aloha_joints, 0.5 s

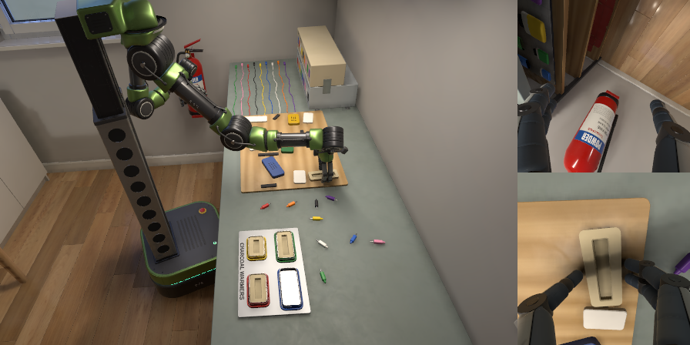R joints 32 36 60 40 -105 81, 605 -472 886, 0 0 -100, -28 -96 0, 57, tips 0 -38 145, 12 36 146, -12 37 146. L joints 33 -23 128 -28 -111 -35, 282 427 865, 33 34 -88, -94 6 -33, 126, tips 0 75 145, 12 -74 147, -12 -74 147. Torso joints 651. Base. Camera 21 -1331 1813, 25 70 -67, 92 -38 -6
[0.579, -0.399, 2.233, -0.494, -1.930, -0.608, 1.00, 0.000, 0.075, 0.145, 0.012, -0.074, 0.147, -0.012, -0.074, 0.147, 0.563, 0.625, 1.054, 0.693, -1.831, 1.418, 0.45, 0.000, -0.038, 0.145, 0.012, 0.036, 0.146, -0.012, 0.037, 0.146, 0.651, 0.000, 0.000, 0.000]

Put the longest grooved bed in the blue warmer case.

[0.579, -0.399, 2.233, -0.494, -1.930, -0.608, 1.00, 0.000, 0.075, 0.145, 0.012, -0.074, 0.147, -0.012, -0.074, 0.147, 0.563, 0.626, 1.052, 0.693, -1.830, 1.418, 0.24, 0.000, -0.019, 0.142, 0.012, 0.021, 0.145, -0.012, 0.022, 0.145, 0.651, 0.000, 0.000, 0.000]
